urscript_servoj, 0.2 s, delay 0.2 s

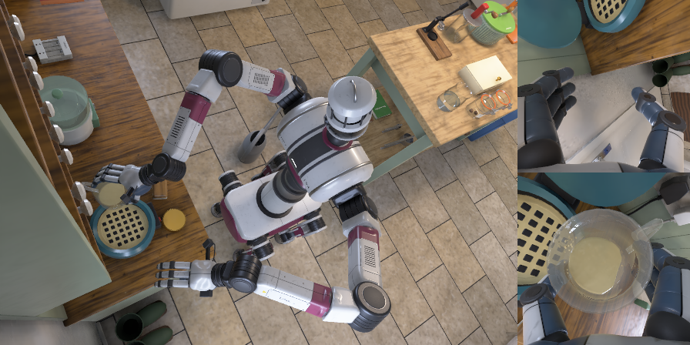R joints 130 12 43 82 83 54 -57, 749 -155 144, 65 -23 -72, 41 -70 59, 90, tips 0 -56 145, 23 47 147, 0 52 147, -23 48 147. L joints 132 43 58 99 -86 -39 29, 688 167 202, 62 -34 -71, -62 34 -71, 80, tips 0 49 145, 23 -48 146, 0 -48 147, -23 -48 147. Torso joints 198. Camera 807 235 1261, -42 -21 -88, -85 45 29
servoj([2.2776, 0.2107, 0.7501, 1.4264, 1.4549, 0.9353, -0.9982]) # right
rq_move(74) # right
set_thumb([0.000, -0.056, 0.145]) # right
set_index([0.023, 0.047, 0.147]) # right
set_middle([0.000, 0.052, 0.147]) # right
set_ring([-0.023, 0.048, 0.147]) # right
servoj([2.3018, 0.7506, 1.0128, 1.7250, -1.5015, -0.6794, 0.5027]) # left
rq_move(94) # left
set_thumb([0.000, 0.049, 0.145]) # left
set_index([0.023, -0.048, 0.146]) # left
set_middle([0.000, -0.048, 0.147]) # left
set_ring([-0.023, -0.048, 0.147]) # left
set_torso([0.198])

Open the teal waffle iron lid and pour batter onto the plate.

servoj([2.3419, 0.3650, 0.7318, 1.6278, 1.3245, 0.8582, -0.6410]) # right
rq_move(104) # right
set_thumb([0.000, -0.027, 0.143]) # right
set_index([0.023, 0.030, 0.146]) # right
set_middle([0.000, 0.037, 0.147]) # right
set_ring([-0.023, 0.032, 0.146]) # right
servoj([2.3028, 0.7501, 1.0122, 1.7264, -1.5031, -0.6798, 0.5054]) # left
set_index([0.023, -0.048, 0.147]) # left
